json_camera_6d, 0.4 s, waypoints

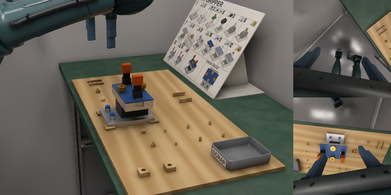R -118 -150 984, -2 92 40, -63 -32 71, 83. L -405 -295 1236, -1 92 40, 82 24 -52, 110. Base. Camera 484, 1 -92 -40
{"right": {"position": [-0.118, -0.150, 0.984], "rotation": [-0.780, 0.235, -0.580, -0.626, -0.320, 0.711], "gripper": 0.083}, "left": {"position": [-0.405, -0.295, 1.236], "rotation": [0.571, -0.321, 0.755, 0.821, 0.239, -0.519], "gripper": 0.110}, "base": [0.000, 0.000, 0.000]}

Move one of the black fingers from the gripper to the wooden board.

{"right": {"position": [-0.055, -0.136, 1.024], "rotation": [-0.937, 0.126, -0.325, -0.348, -0.381, 0.857], "gripper": 0.060}, "left": {"position": [-0.405, -0.295, 1.236], "rotation": [0.571, -0.321, 0.755, 0.821, 0.239, -0.519], "gripper": 0.110}, "base": [0.000, 0.000, 0.000]}
